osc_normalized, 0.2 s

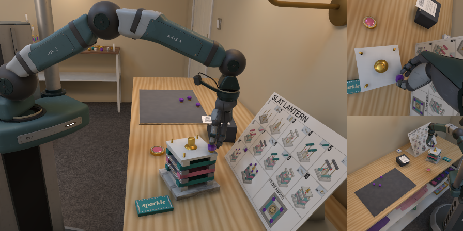R 568 325 160, 13 -59 -80, -17 78 -60, 21, tips 15 29 125, 21 65 126, 4 65 125. Base. Camera 918 -321 545, -57 72 -39, 77 63 5

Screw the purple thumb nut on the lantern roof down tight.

[-0.014, -0.010, 0.002, 0.001, -0.001, 0.349, 0.56, 0.000, 0.000, 0.000, 0.000, 0.000, 0.000, 0.000, 0.000, 0.000, 0.000, 0.000, 0.000]
